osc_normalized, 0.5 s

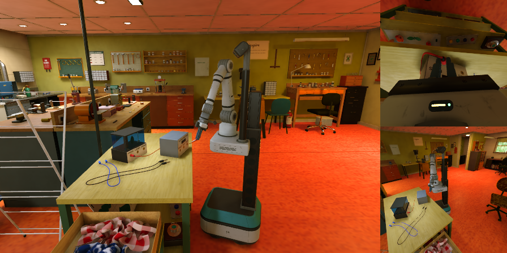R 227 314 100, 28 17 -94, -52 85 -1, 13. Base. Camera -207 1676 569, 33 -91 -26, -94 -34 -1

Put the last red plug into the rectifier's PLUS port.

[0.003, 0.052, -0.105, 0.108, -0.278, -0.468, 0.99, 0.000, 0.000, 0.000]
